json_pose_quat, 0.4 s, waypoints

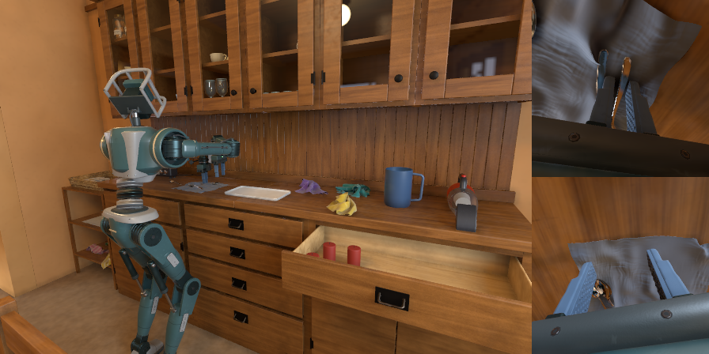R 517 -51 272, 0 -1 -100, -98 -18 0, 60. L 546 119 201, 0 0 -100, 96 30 0, 15. Base. Camera -770 -1289 599, 80 56 -20, 57 -82 -3
{"right": {"position": [0.517, -0.051, 0.272], "rotation": [0.002, 0.769, -0.639, 0.002], "gripper": 0.060}, "left": {"position": [0.546, 0.119, 0.201], "rotation": [0.001, 0.593, 0.805, -0.001], "gripper": 0.015}, "base": [0.000, 0.000, 0.000]}

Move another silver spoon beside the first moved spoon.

{"left": {"position": [0.547, 0.119, 0.199]}}
